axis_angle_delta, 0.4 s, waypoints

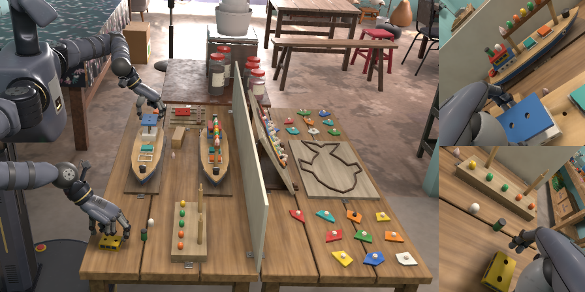R 317 -420 47, 0 0 -100, 97 -24 0, 76, tips 15 1 124, 24 92 125, 6 92 125, -10 40 66, -21 39 60. L 425 155 144, 0 0 -100, -100 7 0, 52, tips 15 -12 124, 24 -80 125, 6 -80 125, -10 -43 56, -22 -41 51. Camera 467 -1463 914, 13 87 -48, 99 -11 6

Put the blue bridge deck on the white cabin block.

right position: 0.0 0.0 0.0; gripper: 7.5; thumb: 0.0 0.0 0.0; index: 0.0 0.0 0.0; middle: 0.0 0.0 0.0; ring: 0.0 0.0 0.0; little: 0.1 0.0 -0.1
left position: 0.0 0.0 -0.6; gripper: 3.8; thumb: 0.2 -2.3 -0.4; index: -0.1 1.3 -0.2; middle: -0.1 1.2 -0.3; ring: 0.0 0.0 0.0; little: 0.0 0.0 0.0
